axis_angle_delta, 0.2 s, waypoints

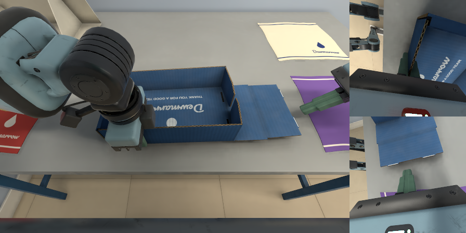R 468 -330 43, 1 64 -77, 100 0 0, 0. L 391 76 24, 0 -7 -100, 100 1 0, 2. Base. Head 0 56. Camera 230 0 363, 56 0 -83, 0 -100 0

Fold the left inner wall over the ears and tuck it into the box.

right position: 0.0 0.0 -1.8; rotation: -0.98 0.19 -0.09 0.1
left position: 0.0 0.0 0.2; rotation: -1.00 0.00 0.00 1.5; gripper: 0.0
base: 0.0 0.0 0.0
